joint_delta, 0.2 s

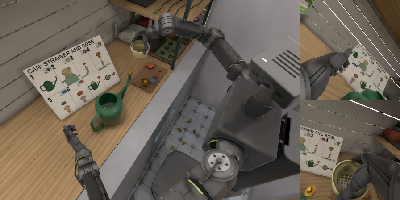R joints 89 47 -70 99 62 -79 81, 613 -185 282, 15 37 -92, 91 -40 -1, 81, tips 12 -16 101, 18 93 103, 3 91 104, -11 90 102, -24 88 85. L joints 67 68 -96 90 69 27 101, 604 281 153, 39 -92 0, -92 -39 0, 0, tips 54 -81 66, 20 -68 88, 4 -71 93, -11 -66 89, -26 -58 76. Torso joints 786. Base. Camera 220 442 834, 24 -54 -81, -85 -51 9

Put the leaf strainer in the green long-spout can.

R576436404508516511586499t497509502i498489504m501495501r501495501l500501499 L502501500502500499500500t500500500i500500500m500500500r500500500l500500500 T499 B500500500
